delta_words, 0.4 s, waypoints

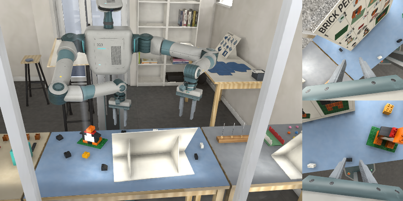R -167 846 1336, -1 100 0, -98 -1 18, 52. L 216 689 1190, -1 100 1, -88 -2 47, 52. Base. Camera 934, 1 45 89, 100 -3 0

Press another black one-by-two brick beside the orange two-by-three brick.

R right 20 down 36 away 22 ccw 8 L right 76 down 18 near 61 tipnear 1 cw 20 tipright 1 B500500500
